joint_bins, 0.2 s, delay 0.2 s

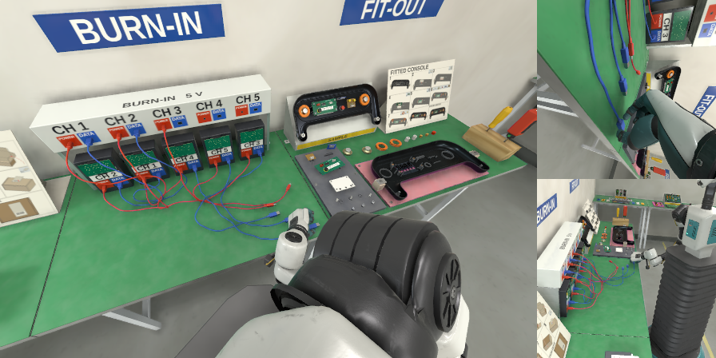R joints -36 13 116 -47 -75 35, 171 -432 19, -36 -62 -70, 86 -50 0, 10, tips 15 29 124, 15 65 125, 7 43 74, -10 40 66, -22 40 59. Torso joints 370. Base. Head -49 49. Camera 51 -63 688, 42 -49 -76, -75 -66 2

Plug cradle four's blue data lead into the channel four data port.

128 128 127 128 128 128 3 128 130 128 128 129 128 128 128 128 128 128 128 128 128 128 128 128 128 128 128 128
